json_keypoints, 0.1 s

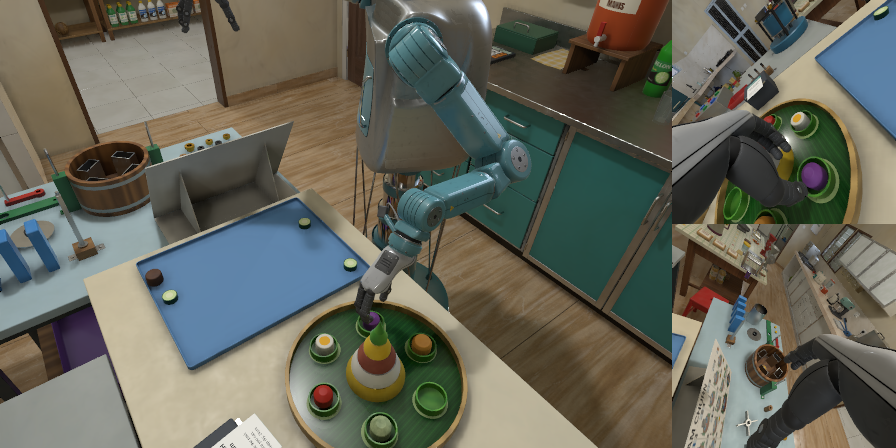R 504 35 479, 0 0 -100, 100 0 0, 96, tips 15 -12 123, 21 106 124, 4 106 125. L 147 557 86, 2 0 -100, -67 -74 -1, 45, tips 15 -17 124, 21 -77 126, 4 -77 125. Base. Camera 240 1146 813, -2 -76 -65, -100 3 0
{"right": {"points": [504.0, 35.1, 598.7, 445.9, 35.1, 478.8, 561.9, 35.1, 478.6], "thumb": [15.0, -12.0, 123.1], "index": [21.2, 105.6, 124.3], "middle": [4.0, 106.3, 125.3]}, "left": {"points": [144.4, 556.2, 206.4, 124.7, 532.3, 86.0, 168.3, 580.7, 86.9], "thumb": [15.3, -16.8, 124.4], "index": [21.4, -76.8, 125.6], "middle": [3.7, -76.9, 125.5]}, "base": [0.0, 0.0, 0.000]}

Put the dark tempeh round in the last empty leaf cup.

{"right": {"points": [503.9, 35.0, 598.6, 445.8, 35.0, 478.7, 561.8, 35.1, 478.5]}, "left": {"points": [197.8, 535.9, 206.9, 178.0, 512.1, 86.5, 223.9, 558.0, 87.4], "thumb": [14.6, -17.1, 124.4], "index": [21.4, -77.4, 125.6], "middle": [3.7, -76.4, 125.4]}}
